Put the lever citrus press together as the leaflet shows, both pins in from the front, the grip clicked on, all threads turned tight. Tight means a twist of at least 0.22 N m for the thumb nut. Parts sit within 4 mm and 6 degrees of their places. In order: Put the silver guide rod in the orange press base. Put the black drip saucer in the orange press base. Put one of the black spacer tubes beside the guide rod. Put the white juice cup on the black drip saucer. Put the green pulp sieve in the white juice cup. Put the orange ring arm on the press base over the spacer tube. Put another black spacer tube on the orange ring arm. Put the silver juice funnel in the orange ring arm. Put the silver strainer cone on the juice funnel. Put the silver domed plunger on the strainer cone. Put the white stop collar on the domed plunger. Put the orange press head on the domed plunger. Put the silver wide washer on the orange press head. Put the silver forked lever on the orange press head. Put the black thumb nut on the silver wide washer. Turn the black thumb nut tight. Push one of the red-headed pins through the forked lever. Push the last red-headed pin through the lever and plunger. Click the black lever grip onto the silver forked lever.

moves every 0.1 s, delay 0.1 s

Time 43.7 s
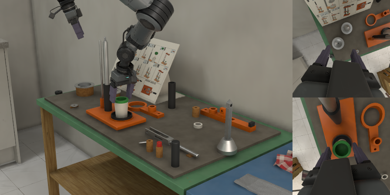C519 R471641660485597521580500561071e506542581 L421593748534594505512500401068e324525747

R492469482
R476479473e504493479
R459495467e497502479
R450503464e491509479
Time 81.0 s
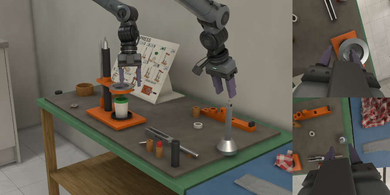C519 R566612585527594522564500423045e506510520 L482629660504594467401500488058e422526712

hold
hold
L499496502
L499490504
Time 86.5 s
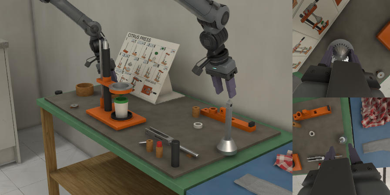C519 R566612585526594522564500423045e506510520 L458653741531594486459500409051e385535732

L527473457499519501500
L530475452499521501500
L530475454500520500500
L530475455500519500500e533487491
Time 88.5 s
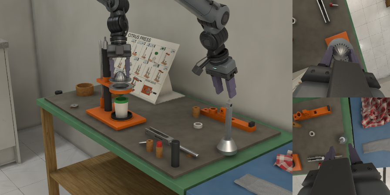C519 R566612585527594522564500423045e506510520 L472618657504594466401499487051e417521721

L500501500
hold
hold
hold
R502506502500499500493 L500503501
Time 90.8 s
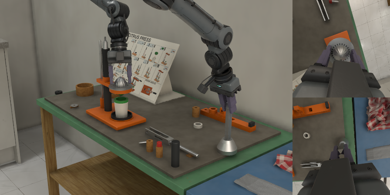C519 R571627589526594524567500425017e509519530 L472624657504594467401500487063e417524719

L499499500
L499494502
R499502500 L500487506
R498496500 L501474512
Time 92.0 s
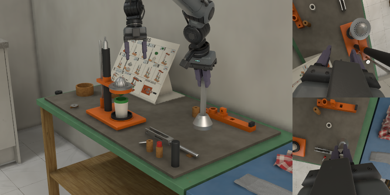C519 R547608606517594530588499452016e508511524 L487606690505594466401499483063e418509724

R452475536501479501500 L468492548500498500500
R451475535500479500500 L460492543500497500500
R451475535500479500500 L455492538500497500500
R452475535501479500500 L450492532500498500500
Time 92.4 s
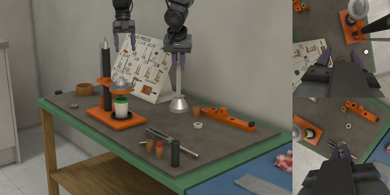C519 R526597621506594534598499483016e511509527 L473602710507594467402500479063e403505736

R452475534501479500500 L448491527500498500500
R452474534500479501500e512498532 L446491522500497500500e446488518
R452475534500479501500e513496536 L445491518500497500500
R452475534501479500500 L444491515500498501500
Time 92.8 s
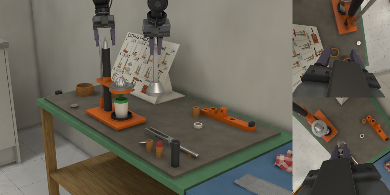C519 R504586636495594534599500515016e515509539 L449598722509594468403500475063e379501746

R452475533501479500500 L443492512500498501500
R453474533500479500500 L448493511500498500500
R454476532500480500500e506487551 L455494509499498500500
R461482528500484500500e504482544 L469495506
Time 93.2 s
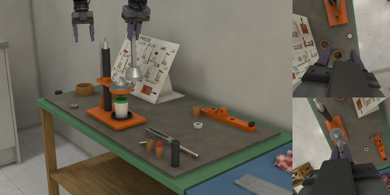C519 R483575651484594531589500546016e520508559 L425594727510594468404500472063e354497747

R471490521500487500500e500489535 L482497504500499500500
R483500512500492500500e499499519 L493499502
R492507505501497500500e498505508
R498508501500499500500e499505502
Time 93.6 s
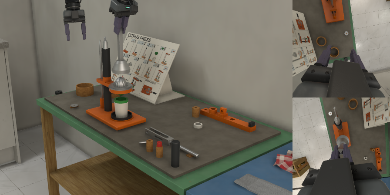C519 R472573659480594528580500560016e520504575 L418593729510594468404500471063e344496746

R500505501e500502500
R500502501e500501500
Re500501500
hold
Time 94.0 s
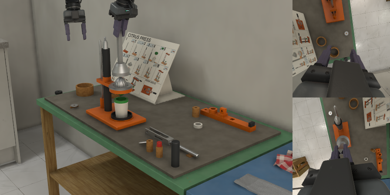C519 R472575659479594528580500560016e520505575 L418593729510594468404500471063e345496746

hold
hold
R500504500501499501500 L499500500
R500508501
R500509500501499501500
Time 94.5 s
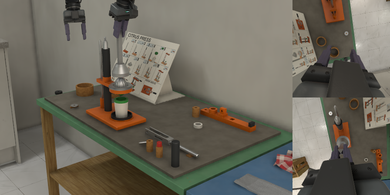C519 R472577659478593528579500561016e520506575 L418593729510594468404500471063e344496746

R501509500
R501510500
R500510500
R500511500
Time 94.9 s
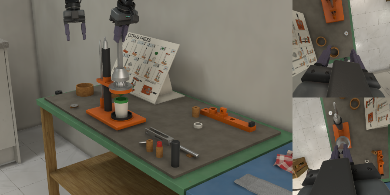C519 R472581660478593529579500562016e519509574 L418593729510594468404500471063e344496746

R500512500
R500510500
R500506500
hold
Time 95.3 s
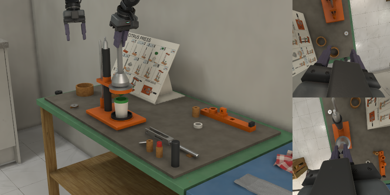C519 R471586660478593529579500562016e518512574 L418593729510594468404500471063e344496746

R500500500
hold
hold
R501500500500500500536
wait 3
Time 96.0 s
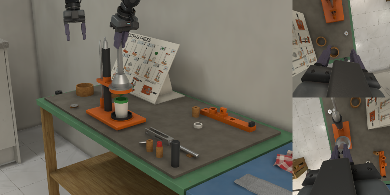C519 R472587660477593529579500562016e518512574 L418593729510594468404500471063e344496746

hold
hold
hold
hold
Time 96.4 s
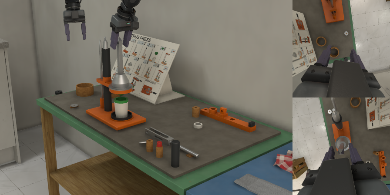C519 R472586660478593529579500562052e518512574 L418593729510594468404500471063e344496746

R500499500
R501493498
R504485495
R509473490500501500500e505481488
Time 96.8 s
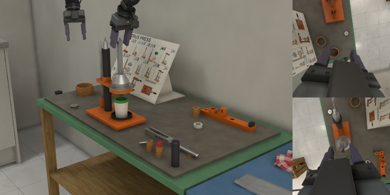C519 R472584659478593529579500562052e518512574 L418593729510594468404500471063e344496746

R515468487501504500500
R527493486503514502500
R536526487505524504500
R539544488506528504500
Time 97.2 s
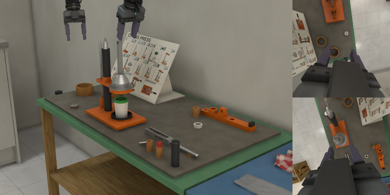C519 R481578654481592535587499549052e520506563 L418593729510594468404500471063e344496746

R540548490507528502500
R541550491507529501500
R541550490507529501500e487520471
R541550489508528500500e487518477
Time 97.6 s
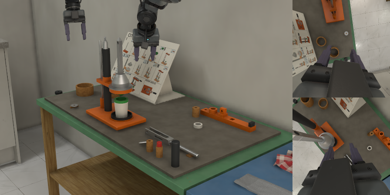C519 R499599649496587549600500508052e515517545 L418593729510594468404500471063e344496746

R541549488508528499500
R541550487507529498500
R542550487507529497500
R542550487507529496500
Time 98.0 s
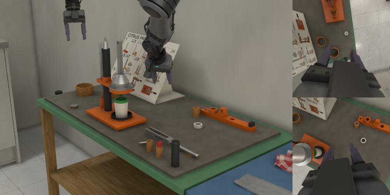C519 R517621644520581555594500466052e509526538 L418593729510594468404500471063e344496746

R541549487506529496500e486531512
R540548487506528496500e485532519
R539546488505526495500e483533524
R532540494503519496500
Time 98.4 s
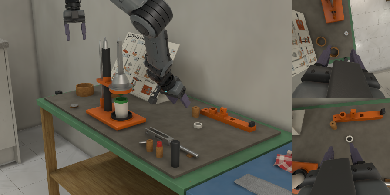C519 R536642638546575548571501430052e503540543 L418593729510594468404500471063e344496746

R524532502502511497500 L500500500
R517521506
R509513506
R505507504
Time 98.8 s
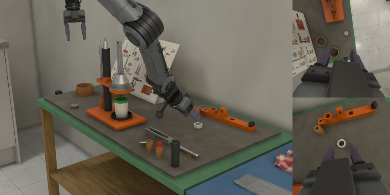C519 R545654639555572543561500421052e497550554 L418593729510594468404500471063e344496746

R503504502
R501502502
R500501501
hold
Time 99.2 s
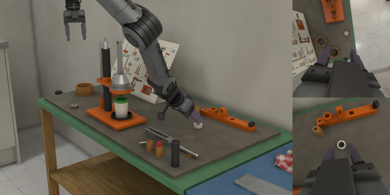C519 R546656640555572543561500421052e496551557 L418593729510594468404500471063e344496746

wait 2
R504505503
R508511506
R510514510
R511515510
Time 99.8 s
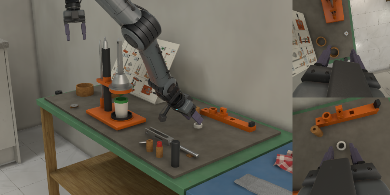C519 R548658641555572543561500421052e495553560 L418593729510594468404500471063e344496746

R510513507
R507509505
R503504502
hold
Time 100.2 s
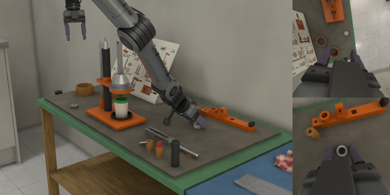C519 R552664645555572543561500421052e491556570 L418593729510594468404500471063e344496746

hold
R500501500500501500460
R500501500500501500460
R499500500500500500460
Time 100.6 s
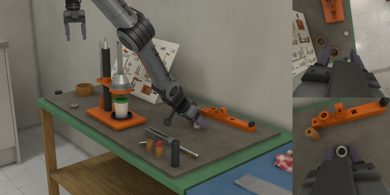C519 R553664645555572542560500420052e491556571 L418593729510594468404500471063e344496746

hold
hold
R500500501500500500462
R500499501
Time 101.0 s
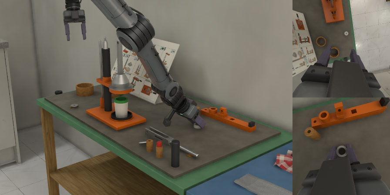C519 R552664645555572542560500420035e491556571 L418593729510594468404500471063e344496746

R500493500
R500485500500499500500
R497472501500497500500e519482475
R491460502500495500500e524475467
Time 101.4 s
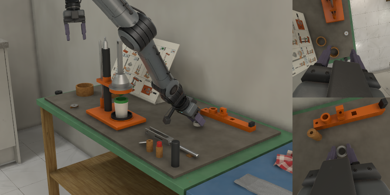C519 R552661645555572542561500421035e493555567 L418593729510594468404500471063e344496746

R485451504500491500500e523471462
R478447506500488500500e520470463
R474445507500485500500e517469466
R472446508500483500500e514469470
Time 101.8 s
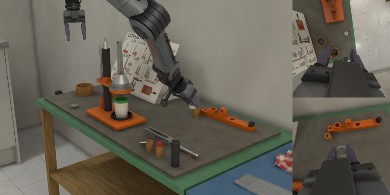C519 R546640646550572549570500429035e503543552 L418593729510594468404500471063e344496746

R468448508500481500500e512470474
R463451509500479501500e510472478
R458454510500477501500e507475481
R455456511501475500500e506477487
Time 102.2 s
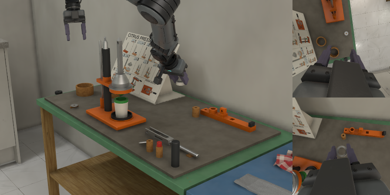C519 R532617650534572561587500451035e508530540 L418593729510594468404500471063e344496746

R452458511501474500500
R451459510500473501500
R451460510500472501500
R451460510500472500500
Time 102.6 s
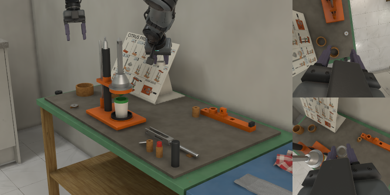C519 R511598654509571570599500487035e511520535 L418593729510594468404500471063e344496746

R450459509500473500500
R451460508499473501500e511483516
R452461508499473501500e512483521
R455463507500474500500
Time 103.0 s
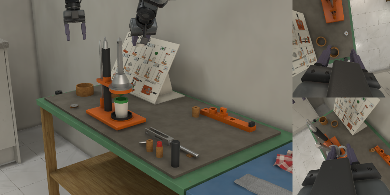C519 R489580658481571567596500528035e514513539 L418593729510594468404500471063e344496746

R462472506500478500500
R471483504500484501500
R482496503500490501500
R492505502500495500500
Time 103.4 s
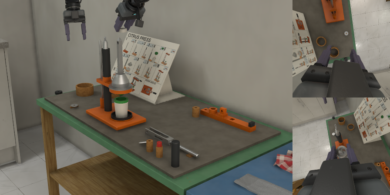C519 R473568660460571558582500557035e518509548 L418593729510594468404500471063e344496746

R497507501
R499505500
R500503500
hold
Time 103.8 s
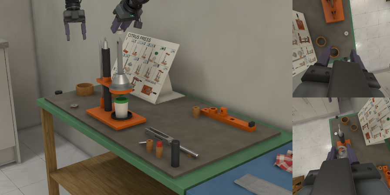C519 R471570661458571556580500560035e518510550 L418593729510594468404500471063e344496746

hold
hold
hold
R501505499
R501509498
